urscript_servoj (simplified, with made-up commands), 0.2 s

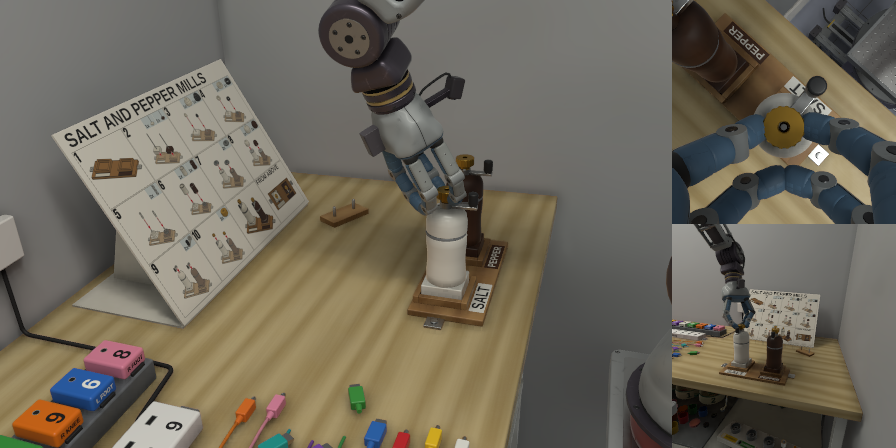R joints 16 11 123 -22 60 -137, 625 -183 1008, -27 -26 -93, -70 72 0, 18, tips 18 -17 145, 18 17 146, -18 5 141, -18 -5 141. Torso joints 381. Base. Camera 435 616 1376, 34 -83 -44, -93 -36 -6
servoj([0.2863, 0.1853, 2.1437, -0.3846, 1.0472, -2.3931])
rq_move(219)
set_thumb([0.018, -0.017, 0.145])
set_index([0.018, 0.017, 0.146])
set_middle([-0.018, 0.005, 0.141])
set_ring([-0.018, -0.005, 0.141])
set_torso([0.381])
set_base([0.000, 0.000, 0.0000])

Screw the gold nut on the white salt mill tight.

servoj([0.3298, 0.2370, 2.0703, -0.3058, 1.1262, -2.2178])
rq_move(249)
set_thumb([0.019, 0.013, 0.130])
set_index([0.018, -0.025, 0.120])
set_middle([-0.018, -0.023, 0.123])
set_ring([-0.018, 0.023, 0.123])
